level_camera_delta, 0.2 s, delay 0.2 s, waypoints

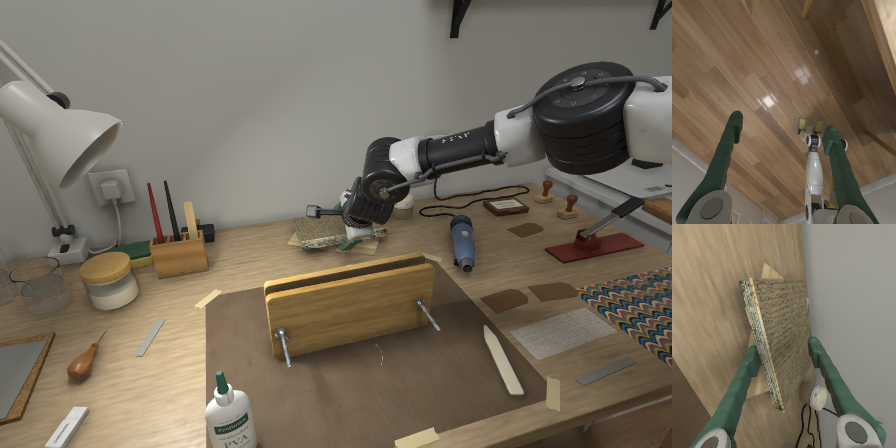R 9 466 820, -19 64 74, -17 -77 62, 75. L -176 186 -227, 0 100 0, 48 0 88, 124. Camera 517, -1 49 87, 100 2 0

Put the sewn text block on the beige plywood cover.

R500503498495500500499 L500500500
